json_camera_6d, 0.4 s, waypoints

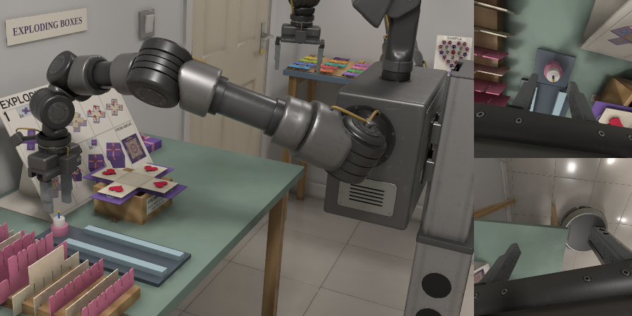R 179 -269 1780, -5 93 36, 99 9 -7, 110. L -382 94 1284, -5 93 36, 42 -31 86, 47. Base. Camera 653, 5 -93 -36
{"right": {"position": [0.179, -0.269, 1.780], "rotation": [0.100, -0.350, 0.931, 0.993, 0.087, -0.074], "gripper": 0.110}, "left": {"position": [-0.382, 0.094, 1.284], "rotation": [-0.907, -0.196, 0.372, 0.417, -0.307, 0.856], "gripper": 0.047}, "base": [0.000, 0.000, 0.000]}

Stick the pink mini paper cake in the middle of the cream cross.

{"right": {"position": [0.179, -0.269, 1.779], "rotation": [0.100, -0.351, 0.931, 0.993, 0.087, -0.074], "gripper": 0.110}, "left": {"position": [-0.384, 0.133, 1.299], "rotation": [-0.907, -0.196, 0.372, 0.417, -0.307, 0.856], "gripper": 0.047}, "base": [0.000, 0.000, 0.000]}
